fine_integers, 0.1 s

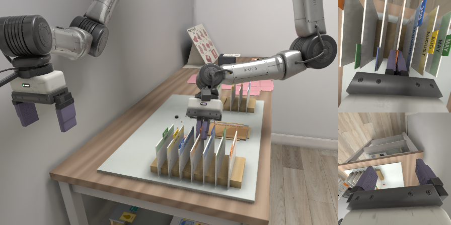R 580 -222 1005, 0 0 -100, 0 -100 0, 94. L 311 44 862, 57 0 -82, 0 -100 0, 3. Base. Camera 949 199 1224, -85 -34 -40, -34 94 -6
57988,-22211,100522,31412,3,-1,9400,31119,4356,86223,-29934,-33,-9444,258,0,0,0

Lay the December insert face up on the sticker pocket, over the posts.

57994,-22221,100534,31411,3,2,9400,31120,4360,87324,-29962,-14,-9442,0,-19,-2,0
